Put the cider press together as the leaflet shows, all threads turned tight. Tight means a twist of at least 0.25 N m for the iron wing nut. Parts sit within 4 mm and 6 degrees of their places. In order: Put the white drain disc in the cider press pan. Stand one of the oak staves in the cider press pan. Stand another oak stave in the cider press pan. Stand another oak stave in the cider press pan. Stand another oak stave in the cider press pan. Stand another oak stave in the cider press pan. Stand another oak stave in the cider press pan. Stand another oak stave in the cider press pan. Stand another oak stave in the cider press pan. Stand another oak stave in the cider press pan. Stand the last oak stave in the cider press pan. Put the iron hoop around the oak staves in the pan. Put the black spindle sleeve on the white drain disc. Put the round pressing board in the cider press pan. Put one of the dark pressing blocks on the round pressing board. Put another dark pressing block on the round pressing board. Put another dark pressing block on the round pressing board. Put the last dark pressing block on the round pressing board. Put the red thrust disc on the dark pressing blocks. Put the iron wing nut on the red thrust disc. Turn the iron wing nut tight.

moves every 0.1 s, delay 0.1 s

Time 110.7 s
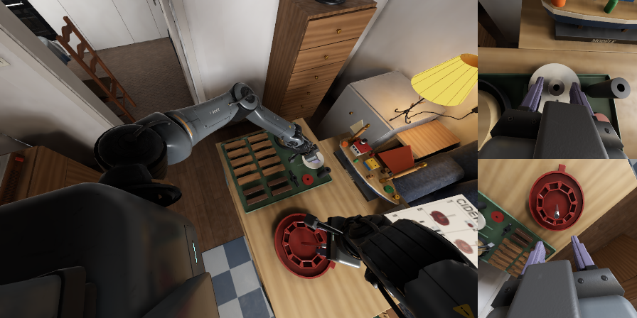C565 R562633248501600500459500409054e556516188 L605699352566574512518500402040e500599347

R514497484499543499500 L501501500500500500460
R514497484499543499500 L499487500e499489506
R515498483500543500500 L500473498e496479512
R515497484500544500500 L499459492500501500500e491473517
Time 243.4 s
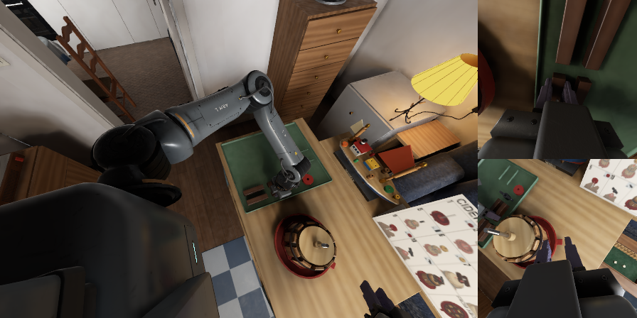C565 R598649219525579556591500459030e558571112 L546700302501600500465500594023e508582346

L506448483499493501500e505472499
L509447473500489501500e511473492
L512449466500487500500
L513450463500486500500
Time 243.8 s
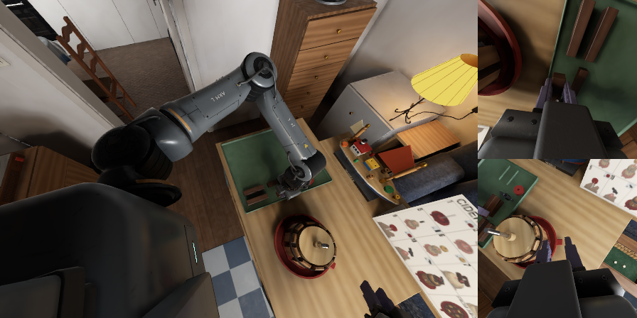C565 R598649219525579556591500459030e558571112 L550677293501600500453500588023e512570343

L514450463500486501500e519473477
L513451463500486501500e520465471
L513451463500486500500e517457468
L514453461500486500500e515459465
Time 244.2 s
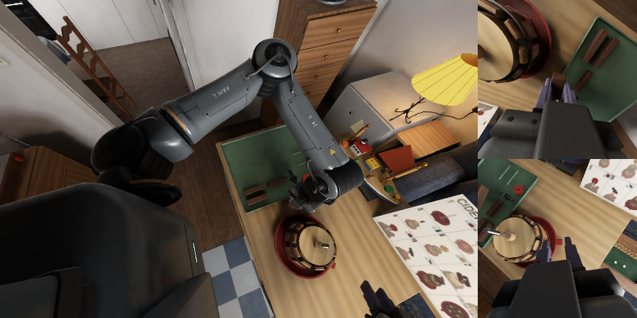C565 R598649219525579556591500459030e558571112 L556656277500600500436500576023e520555332

L515457458500486500500e513462461
L517467452500488500500e515472455
L519477446500491500500e518487451
L520489443499493500500e519499448
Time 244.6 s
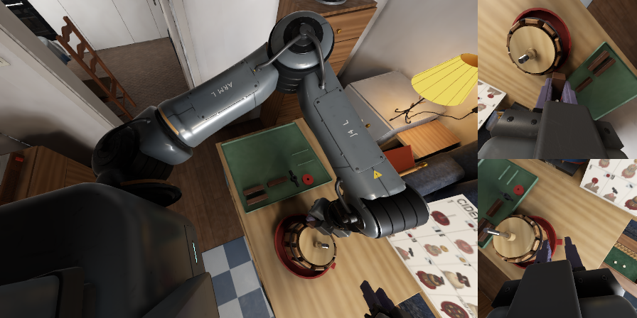C565 R598649219525579556591500459030e558571112 L563639258500600501422500563023e527543313

L520499445499495500500
L516509456500497500500
L511518469500498499500
L506532485
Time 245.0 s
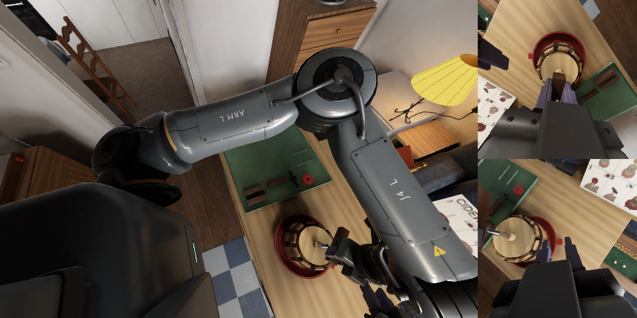C565 R598649219525579556591500459030e558571112 L571640236499600500418499557023e533548293

L502541496
L500539500500500500500
L500531501
L500517500
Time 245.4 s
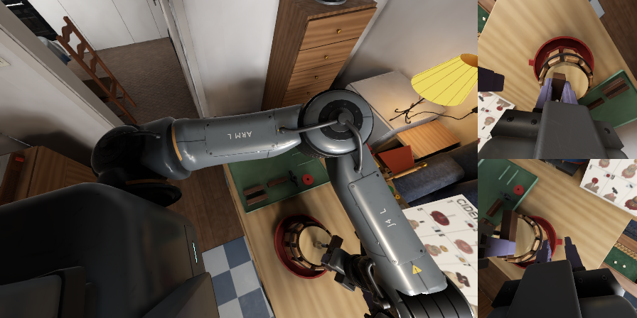C565 R598649219525579556591500459030e558571112 L572656234500600500418500557023e536558291

L500505500
hold
hold
L499507503
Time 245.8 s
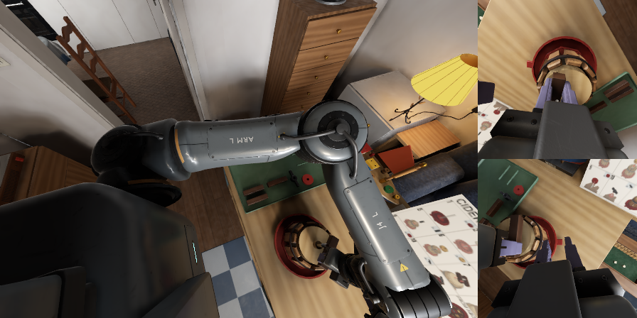C565 R598649219525579556591500459030e558571112 L572659234500600500418500557023e536559290

L499514505500500500510
L499511503500500500509
hold
hold
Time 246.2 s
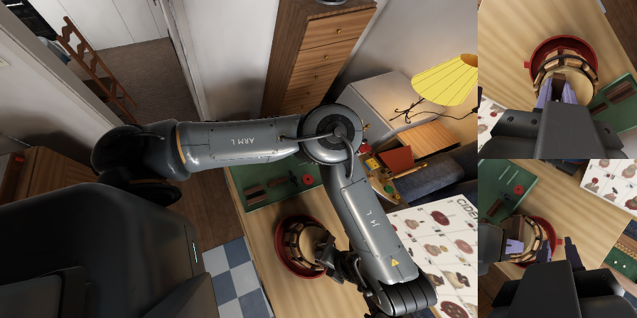C565 R598649219525579556591500459030e558571112 L572663235500600500418500557024e536562291

hold
hold
L500497500
L500486500
L500473501
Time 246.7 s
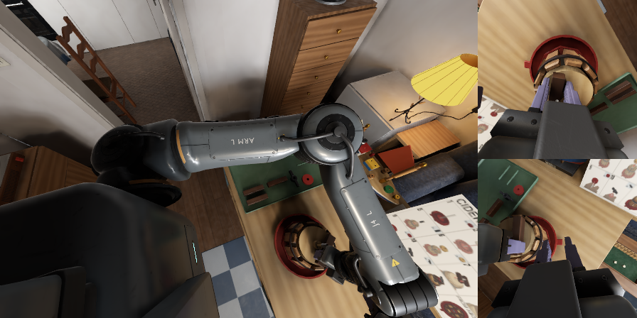C565 R598649219525579556591500459030e558571112 L572662235500600500418500557032e536560292

L500461501
L499456501
L494463507500502500500e492469509
L485477515500505501500e490472517
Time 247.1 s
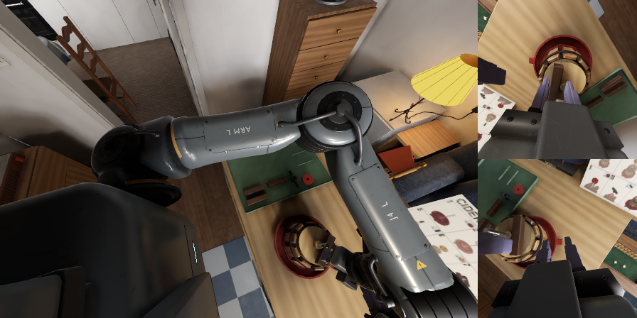C565 R598649219525579556591500459030e558571112 L571645236500600500418500557032e533549295

L473490527500508501500e489483532
L463499536500511500500e486489544
L459505541500513500500
L457509543500513501500
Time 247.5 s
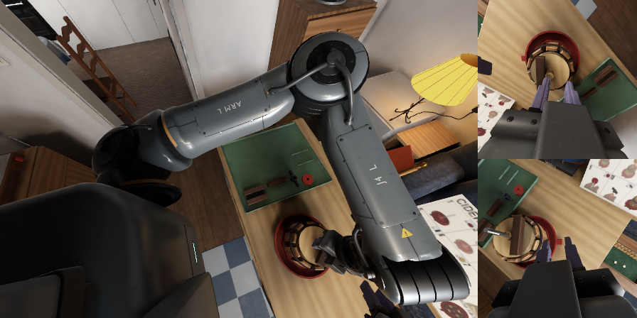C565 R598649219525579556591500459030e558571112 L558641248501600500427500568032e527542312

L458516542500513501500
L460522540500512500508
L462530537500511500500e484512534
L464535536500511501500
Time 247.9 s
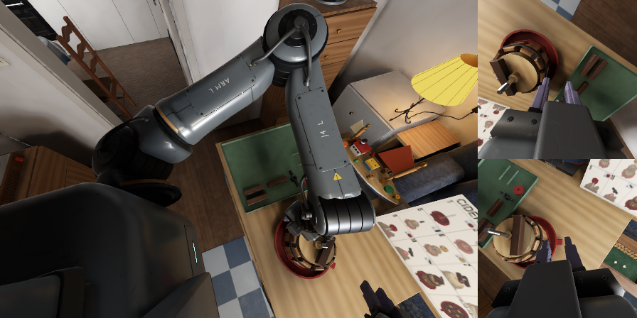C565 R598649219525579556591500459030e558571112 L540649266501600500441500581032e519546330

L466538534500511501500
L466539533500510500500
L467541532500510500500e480535531
L470542530500509500500e474548533
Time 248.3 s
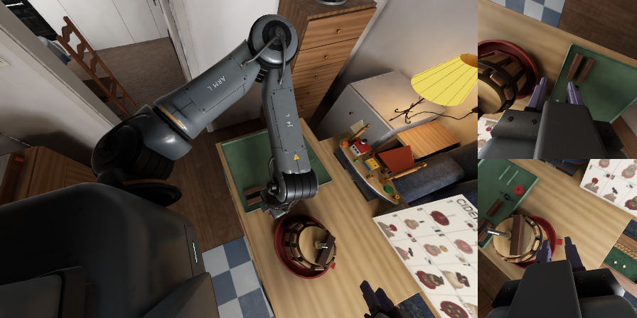C565 R598649219525579556591500459030e558571112 L525666281500600500454500589040e511558343

Re501502500 L476547524501507500500e475552527
L483549517501505500500e478552519
L492542510500503500500e485540508
Re501497500 L496532504500501500500
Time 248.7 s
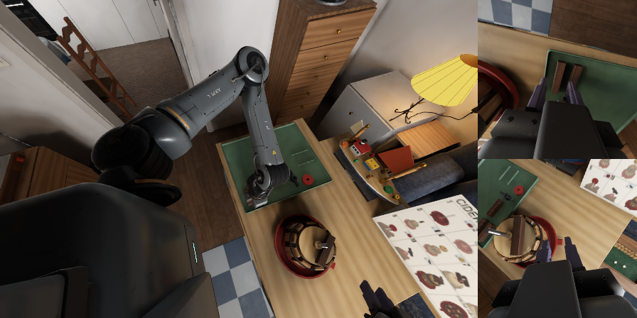C565 R598649219525579556591500459030e558572112 L516684289500600500463500593040e503576351

L500516501
hold
hold
hold
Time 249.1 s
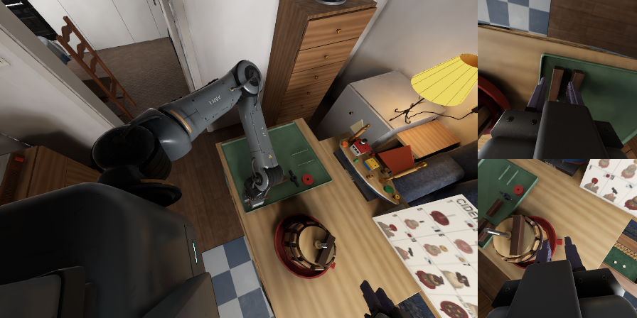C565 R598649219525579556591500459030e558570112 L514693290500600500464500593040e501582351

hold
hold
L501511500500501500500
L501523500e496520499
L501527500500501500500e492526500
